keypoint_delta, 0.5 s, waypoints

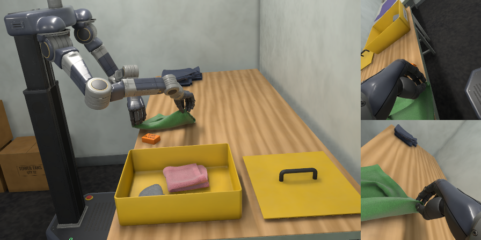R -30 550 1471, 8 97 23, 35 -24 91, 1, tips 17 43 122, 22 60 126, 4 58 125, -13 53 122, -28 55 109. L -262 579 1442, -2 99 10, -20 -10 97, 0, tips 16 -44 122, 22 -59 126, 4 -56 124, -12 -53 121, -27 -56 109. Base. Camera 639, -3 38 93, 100 8 0

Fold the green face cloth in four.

R502499498491506472507496515t498484503i500506500m500508501r500513500l501513500 L500501501499499504501500495t502486494i498512496m500501500r500500500l500500500 B500500500
